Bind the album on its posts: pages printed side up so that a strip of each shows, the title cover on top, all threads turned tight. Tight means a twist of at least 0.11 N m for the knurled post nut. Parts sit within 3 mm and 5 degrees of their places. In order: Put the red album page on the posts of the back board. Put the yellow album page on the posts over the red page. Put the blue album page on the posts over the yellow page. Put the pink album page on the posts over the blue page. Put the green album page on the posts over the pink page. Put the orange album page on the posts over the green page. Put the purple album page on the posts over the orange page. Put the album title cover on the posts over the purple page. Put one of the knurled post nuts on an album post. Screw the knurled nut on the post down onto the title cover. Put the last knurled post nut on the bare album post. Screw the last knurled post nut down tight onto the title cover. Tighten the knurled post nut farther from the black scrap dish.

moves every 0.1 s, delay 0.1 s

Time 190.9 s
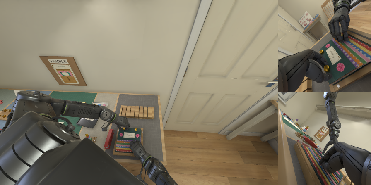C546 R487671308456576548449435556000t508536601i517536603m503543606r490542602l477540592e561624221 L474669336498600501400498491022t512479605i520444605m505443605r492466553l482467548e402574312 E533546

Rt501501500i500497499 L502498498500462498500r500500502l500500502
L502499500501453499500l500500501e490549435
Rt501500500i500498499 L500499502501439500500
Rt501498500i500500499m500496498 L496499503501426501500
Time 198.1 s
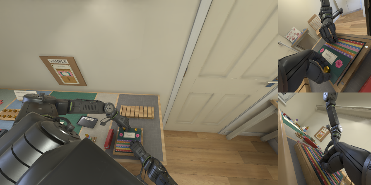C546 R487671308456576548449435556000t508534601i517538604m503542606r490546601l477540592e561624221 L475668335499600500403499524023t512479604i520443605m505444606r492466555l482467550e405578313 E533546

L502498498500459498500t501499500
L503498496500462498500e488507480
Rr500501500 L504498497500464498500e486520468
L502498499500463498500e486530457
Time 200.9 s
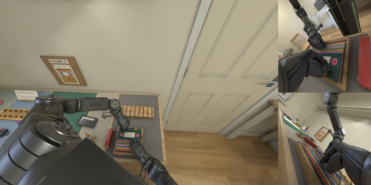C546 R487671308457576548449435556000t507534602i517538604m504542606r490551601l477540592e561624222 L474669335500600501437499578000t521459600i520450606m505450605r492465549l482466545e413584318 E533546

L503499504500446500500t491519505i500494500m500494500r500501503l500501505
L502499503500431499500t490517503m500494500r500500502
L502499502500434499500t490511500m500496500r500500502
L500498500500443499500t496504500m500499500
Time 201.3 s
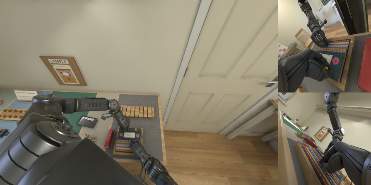C546 R487671308456576548449435557000t508534602i517538604m504542606r490551601l477540592e561624221 L475669335499600501416499555019t515476605i520445606m505445605r492466553l482467549e409581316 E533546

Rt499498500 L500498500500450499500t500500499r500500502
L500498499500455499500t502498500
Rm500497498 L502498498500459498500
L504498497500462498500e488508480
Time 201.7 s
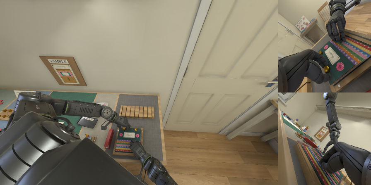C546 R487671308456576548449435557000t508534601i517538604m504541606r490551601l477540592e561624221 L474669336498600501400498499023t512479604i520444605m505443605r492466555l482467550e403575313 E533546

L504498497500464498500e486520468
L503498499500463498500e486530457
L502499501501452499500
L499499502501438500500e503571408
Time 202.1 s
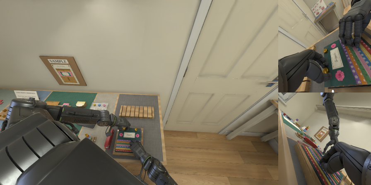C546 R487671308456576548449435557000t508534601i517538604m504542606r490551601l477540592e561624221 L476668334500600499408499461022t513478604i520444606m505444605r492466555l482467550e399579305 E533546

L495499504501426501500
L491499504501420502500t500499500i500503500m500501500
L491499502501436502500t500495500i500505500m500505500
Rm500496499 L495500499501462501500
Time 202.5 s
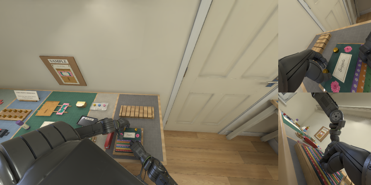C546 R487671308456576548449435557000t508534601i517538604m504542606r490551601l477540592e561624221 L476668335501600499452500412022t513478604i520444606m505444605r492466555l482467550e404601278 E533546

L499500499501501501500t500499500i500502500m501500500
L501501499501536501500t500493498i499504499m500502499r500500499l501500499e468464541
L502501499500561500500t501487496i499507498m500505498r500500497l501500498
L502501498500574500500t502482494i498509497m499508497
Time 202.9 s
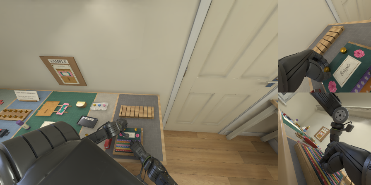C546 R487671308456576548449435556000t508534601i517538604m503541606r490551601l477540592e560624222 L475668336500600500469500405015t513475604i520448606m505446605r492466555l482467550e407607271 E533546

Rt500499501 L499500500499569500500t502482493m500508496l501500498
L496498502499557500500t501484494i499505498m500508497r500500498l500500498e497433584
L493498504500546500500t499489497i500502500m500506498r500500498
L492498505500540500500t498495499i500501500m500503499r500500498l500500498
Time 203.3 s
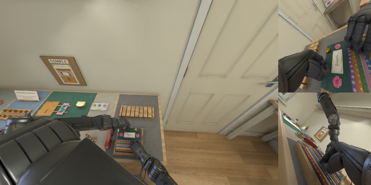C546 R487671308457576548449435557000t508534601i517538604m503541606r490551601l477540592e561624221 L477669334500600500413500450000t517464601i519456603m505451603r492466552l483467547e399585299 E533546

Rt499499501 L491498506501539501500t497498500m500502500r500500498
L492498507501540501500t496501501r500500498l500499498
L495498506501543500500t494505502i500503499m500502500
L498498505500547498500t492508503i500502500m500502500r499499499
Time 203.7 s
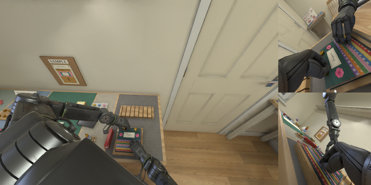C546 R486671308456576548449435556000t508535602i517538604m503542607r490551601l477540592e560624222 L475669334499600500400499491000t521460600i519452605m506450605r492466550l482467545e402575312 E533546

L500499504500557498500t492508503r499499500
L501499504499567498500t492508503i500501500r500499501l500500501
L501499504499575499500t492508503m499503499r500500502l500500502e538527520
L501499504499576499500r500500503l500501503e543523524
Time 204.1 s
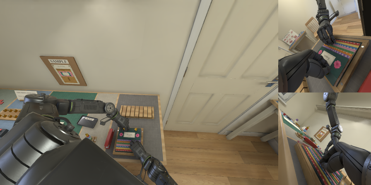C546 R487671308457576548449435556000t508535602i517538604m503542607r490551601l477540592e561624222 L474669335499600501411499546000t521463602i520452605m506448606r492465549l482466545e407580315 E533546

L502499505499558499500t492507502
Lm500502499r500500502
Lm500502499r500500502l501500501
L503498501500506500500t494500500
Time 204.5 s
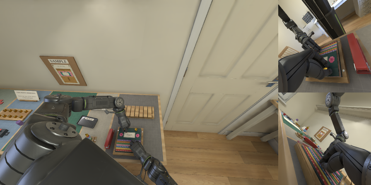C546 R487671308456576548449435557000t508535602i517538604m503542607r490551601l477540592e561624221 L474669335500600500457500590007t519471604i520452605m505449606r492466552l482467547e417586320 E533546

hold
Ll500500501
L503499501500496500500m500502500
L502499500500476500500t499499500i500501500m500501500
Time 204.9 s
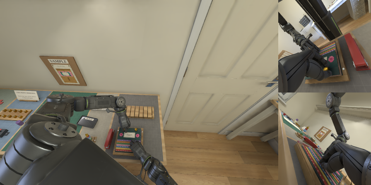C546 R487671308456576548449435557000t508535602i517538604m503542607r490551601l477540592e561624221 L474669335500600500462500593011t516474605i520452605m505449606r492466554l482467548e419586321 E533546

L502499500500453500500t501500500i500499500m500499500l500500499
L501499500500434500500t500501500i500499500m500498500
L501499500500426499500t500501500i500498500m500497500
L500498500500431499500t500502500i500498500m500497500
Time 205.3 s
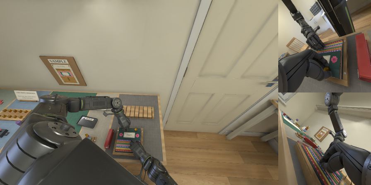C546 R487671308456576548449435557000t508535602i517538604m503542607r490551601l477540592e561624221 L475669335499600500431499572014t516476606i521450606m505448606r492466554l482467548e412583318 E533546

L500498500500441499500t501504499i500493499m500494499
L500499500500449499500t499504499i499494500r500500501l500500501
L500499500501455499500t498501499m500498500
L502499498500459498500
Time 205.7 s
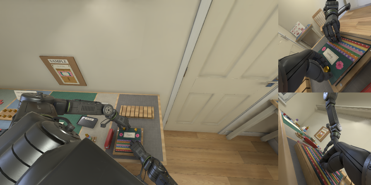C546 R487671308456576548449435557000t508535602i517538604m503542607r490551601l477540592e561624221 L474669336498600500401498512023t515479605i520445605m505442605r492466554l482467548e404576313 E533546

L503498497500463498500t498499500r500501501l501500501
L504498497500464498500t499499500m500501500e487518470
L503498499500464498500e486528460
L502499501501455499500l500500501
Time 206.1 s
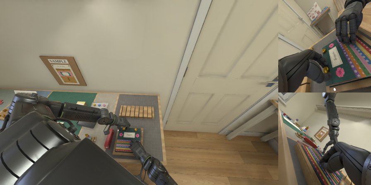C546 R487671308456576548449435557000t508535602i517538604m503542607r490551601l477540592e561624221 L475669335499600499404499471023t513479605i520443606m505443606r492466555l482467549e401576309 E533546

L499499503501442500500e499567413
L496499504501429501500
L492499504501420502500i500502500m500501500e543586389
L490499502501432502500t500497500i500503500m500503500e549568413
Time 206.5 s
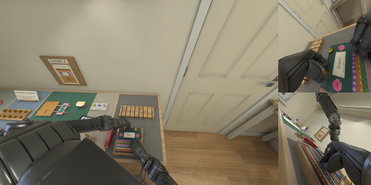C546 R487671308456576548449435557000t508535602i517538604m503542607r490551601l477540592e561624221 L477668335501600499431500427022t513478605i520443606m505443606r492467555l482467550e400593288 E533546

Lt500493499i500504499m500504499l500500499
L497500499501493501500t500498500i500503500m500503500l501500500
L500501500501529501500t500496499i500504499m500503499l501500500
L502501500500556500500t501488496i499507498m500506498r500499498l500500499
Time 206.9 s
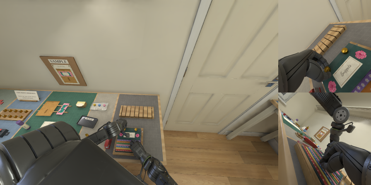C546 R487671308456576548449435556000t508535602i517539604m503542607r490551601l477540592e561624222 L474668336501600500480500402015t513475604i520447605m505446605r492467555l482467550e410609268 E533546

L503501499500572500500t502479492i499511496m500510495r500500497l500500498
L500500499499570500500
L497499501499560500500i499505499m499510496r500500498l501500498
L494498503500548500500t499487495i500502500m499507498r500500498l501500498e506442571
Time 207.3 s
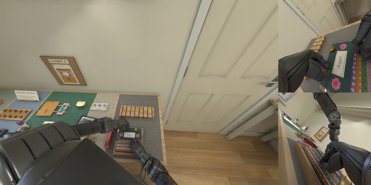C546 R487671308457576548449435557000t508535602i517538604m503542607r490551601l477540592e561624221 L477669334500600500424500435002t516468602i519456602m506450603r492467553l482467548e399591291 E533546

L491498505500541500500t498495498i499502499m499504499r500500498e512456554
L490498506501539501500t497501502i500502500m500501501r500500498l500500498
L492498506501540501500t496504502i500502500m500500501r500500498l500500498
L494498506501542500500t495508503i500502500r500500498
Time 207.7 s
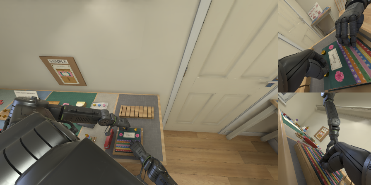C546 R486671308456576548449435556000t508535602i517539604m503542607r490551601l477540592e560624221 L476669334500600499402500479000t519460600i519452604m505452604r492467551l483467546e401577310 E533546

L497498504500545499500t492510504i500502500m500501500r500499499l500499499
L499499504499554498500t492511504l500499500
L499499504499565498500t492511504i500501500m500501499r499499501l500499501
L500499504499575498500r500499502l500500502e537526520
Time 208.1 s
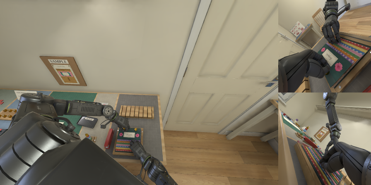C546 R487671308456576548449435556000t508535602i517539604m503542607r490551601l477540592e560624222 L474669335498600500403498525000t521460601i520451606m505449606r492466549l482466545e405578314 E533546

L501499504499577499500t492509503m500502499r500500502e543523525
L502499504499543499500t492508502i500499500m500501499l500501502e526511516
L503498503500496500500t493507501i500495500m500498500r500501502l500501502e500497502
L502498502500455500500t494506500i500493500m500495500r500500504l500501503e477484489
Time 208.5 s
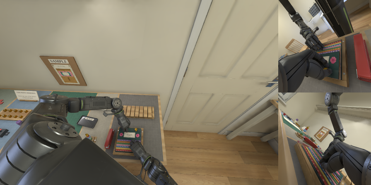C546 R487671308456576548449435557000t508535602i517538604m503542607r490551601l477540592e561624221 L474669335500600500444500583009t519471604i520451605m505449605r492466551l482466547e415585319 E533546

L501498500500433500500t495505500i500493500
L500498500500432499500t497503500r500500502
L500498500500440499500t499501500r500500501
L500499500500449499500
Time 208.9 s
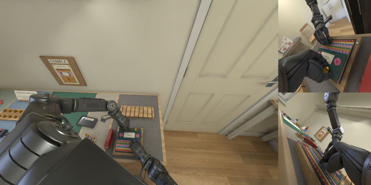C546 R487671308456576548449435557000t508535602i517539604m503542607r490551601l477540592e561624221 L475669335499600501410499543021t513478605i520444605m505444605r492466555l482467549e407579315 E533546

L500499500500455499500
L501499499500459499500
L503498497500462498500e489504484
L503498497500464498500
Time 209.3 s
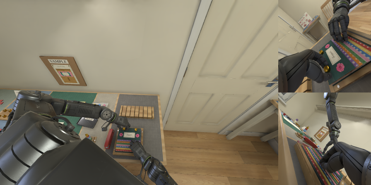C546 R487671308456576548449435557000t508535602i517539604m503542607r490551601l477540592e561624221 L474669336498600500400498492022t513478605i520443605m505444605r492466555l482467550e403574313 E533546

L503498499500464498500
L502499501501459499500e487538448
L501499502501446499500e495560422
L497499503501433500500
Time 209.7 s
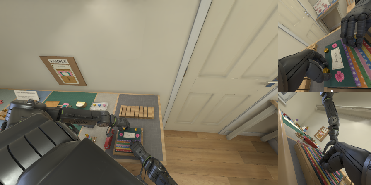C546 R487671308456576548449435557000t508535602i517539604m503542607r490551601l477540592e561624221 L476668334500600499410499456022t513478605i520443605m505444605r492466555l482467550e399580304 E533546

L493499504501422501500
L490499503501426502500t500495500i500505500m500504500
L493500501501448502500t500494498i499503499m500502499
L496500499501481501500t500498500i500501500m500501500
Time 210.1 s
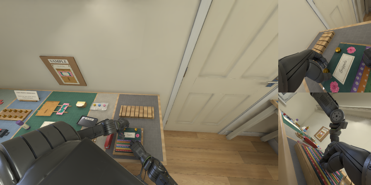C546 R487671308456576548449435557000t508535602i517539604m503542607r490551601l477540592e561624221 L476668336501600499461500408021t513477605i520444605m505444605r492466555l482467550e405604275 E533546

L500500499501519501500t500497499i500502499m500501499
L502501500500549501500t501488497i499506499m500506498r500500498l501500499e460450559
L503501499500569500500t502480493i499510497m500510496l501500498
L501501499499573500500t502477491i498510497m500510496r500500497
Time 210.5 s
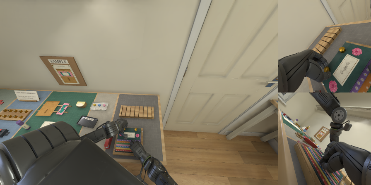C546 R487671308456576548449435556000t508535602i517539604m503542607r490551601l477540592e561624222 L475668336500600501462501408014t513474604i520448605m505447604r492466555l482467549e405604274 E533546

L497499501499563500500i499506498l501500498
L494498503500550500500t500484494r500500498l500500498e503440573
L492498504500542500500t498494498i500502500m499504499r500500498e510454555
L491498505500538500500t497501501i500502500m499501500r500500498l500500498
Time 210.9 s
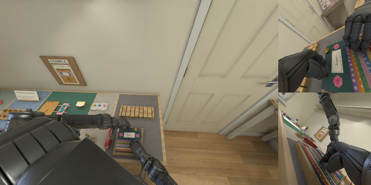C546 R487671308456576548449435557000t508535602i517539604m503542607r490551601l477540592e561624221 L477669334500600500410500455000t517461600i519453603m506453603r492466552l483467547e399583302 E533546

L492498506501538501500t496504502i500502500m500501501r500500498
L494498506501540500500t495506503i500502500m500501501r500500498l500499498
L496498505501543499500t493508503i500502500m500501500r499499498l500499499
L498498504500549498500t492509504i500501500r499499500l500499500
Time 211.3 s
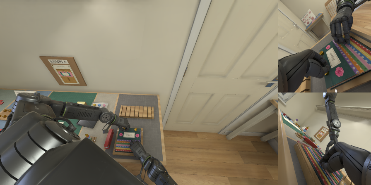C546 R486672308456576548449435556000t508535602i517539604m503542607r490551601l477540592e560624222 L474669335498600500400498495000t521459600i520450605m505450605r492466550l482467545e402575313 E533546

L499499504500559498500t492510503m500502499l500500501
L500499504499570499500r500500502l500500502e532525517
L501499504499577499500m500502500r500500503l500500502e541525524
L502499505499572500500t492508502i500499500l500500502e542520524
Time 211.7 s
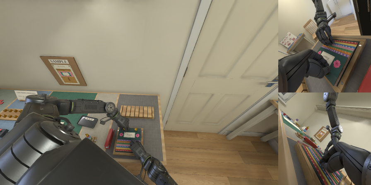C546 R487672308457576548449435556000t508535602i517538604m503542607r490551601l477540592e561624222 L474669335499600501414499551001t521463602i520451605m505448605r491466550l482466545e408581315 E533546

L503498505499551500500i500499500r500500502
Ll501501502
Lr500500501
L502499501t496498500m500501499r500500501
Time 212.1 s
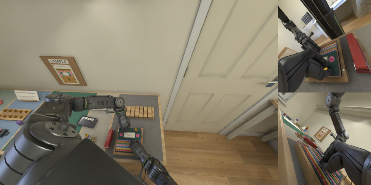C546 R487671308456576548449435557000t508535602i517538604m503542607r490551601l477540592e561624221 L474669335500600500459500591011t518472604i520450605m505448606r492466553l482467547e418586321 E533546

hold
hold
L502499499500476499500t499498500
L502499499500452499500t500500499i500501500m500501500
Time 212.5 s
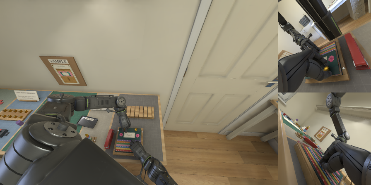C546 R487671308456576548449435557000t508535602i517538604m503542607r490551601l477540592e561624221 L474669335500600500462500593013t515474605i520449605m505448606r492466554l482467549e419586321 E533546

L501499499500431500500t500501500i500499500m500499501
L500499500500425500500t500501500i500498500m500498501
L499498500500431499500t501501500i500497500m500497500
L499499500500442499500t501502500i500497500m500496500e477474491
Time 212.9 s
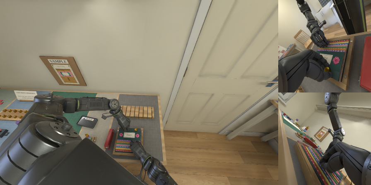C546 R487671308456576548449435557000t508535602i517538604m503542607r490551601l477540592e561624221 L475669335499600500418499557016t514477605i520448605m505448606r492466554l482467549e410581316 E533546

L499499500500451499500t501503500i500496500m500495500
L500499500500456499500t499502500
L501499498500460499500m500498500r500500501l500500501e490493492
L503499497500463498500m500499500
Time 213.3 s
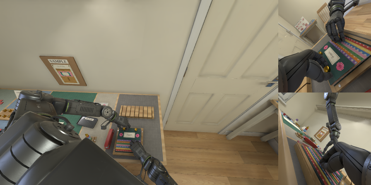C546 R487671308456576548449435557000t508535602i517538604m503542607r490551601l477540592e561624221 L474669336498600500400498501022t515479605i520444605m505443606r492466554l482467549e404574314 E533546

L503499497500464498500
L502499499500465498500
L502499501501458499500t500500499
L501499502501445500500
